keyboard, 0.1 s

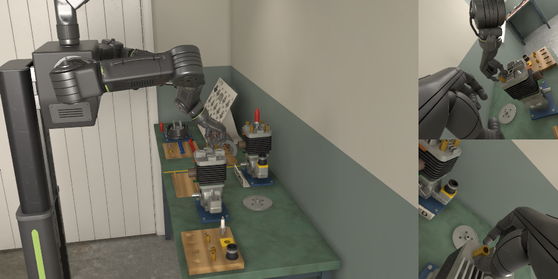R 18 543 1454, 4 100 1, 100 -4 8, 9, tips 12 24 104, 13 55 105, 5 36 62, -8 34 56, -18 33 50. L -83 463 1632, 17 95 -26, -51 31 80, 18, tips 14 -18 90, 14 -60 91, 5 -36 62, -8 -34 55, -18 -32 50. Base. Camera 776, -1 34 94, 100 2 0

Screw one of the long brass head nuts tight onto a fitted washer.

R> x1 thumb -1 2 -1 index 0 -2 0
